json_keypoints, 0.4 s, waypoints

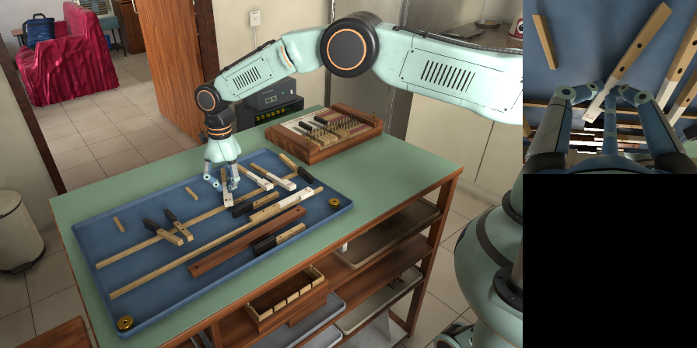R 582 318 848, -5 2 -100, -41 -91 0, 7, tips 0 -18 147, 4 6 145, -8 5 144. Base. Camera -158 684 1415, 70 -45 -55, -57 -82 -5
{"arm": {"points": [588.4, 315.2, 967.9, 587.5, 330.2, 848.1, 576.7, 305.9, 848.1], "thumb": [0.0, -17.7, 146.6], "index": [3.5, 5.5, 145.3], "middle": [-8.0, 5.5, 144.4]}, "base": [0.0, 0.0, 0.000]}

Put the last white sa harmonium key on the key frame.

{"arm": {"points": [589.9, 308.5, 1010.0, 587.4, 320.4, 890.2, 579.9, 301.8, 890.2], "thumb": [0.0, -3.0, 139.4], "index": [-9.8, -5.2, 134.6], "middle": [4.8, -3.4, 136.5]}, "base": [0.0, 0.2, 0.000]}
